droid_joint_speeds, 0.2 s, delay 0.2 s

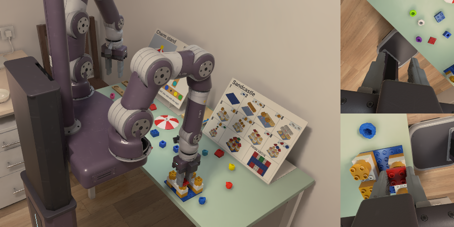R joints 1 24 61 99 -1 -4 90, 299 -193 81, -1 0 -100, -100 0 1, 31. L joints 24 1 8 140 0 30 11, 275 282 325, 1 0 -100, 57 -82 0, 41. Torso joints 810. Base. Camera -396 -916 1057, 53 64 -56, 80 -60 7

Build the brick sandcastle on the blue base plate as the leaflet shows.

[0.01, -0.08, -0.01, 0.07, -0.01, 0.02, 0.00, 0.78, 0.00, 0.00, 0.00, 0.00, 0.00, 0.00, 0.00, 0.56, 0.000, 0.000, 0.000, 0.00]
